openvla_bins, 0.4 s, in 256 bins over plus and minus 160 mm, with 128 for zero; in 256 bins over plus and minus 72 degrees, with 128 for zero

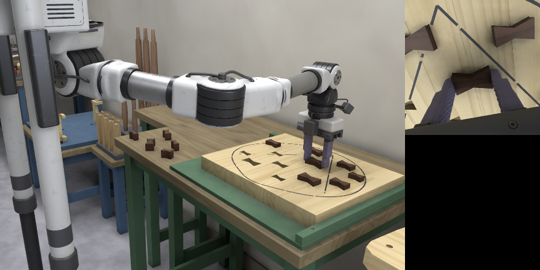R 302 64 1096, 0 95 32, 59 26 -77, 49. Base. Camera 485, 0 -95 -33

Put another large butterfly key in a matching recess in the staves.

128 129 129 128 128 129 137 128 128 128
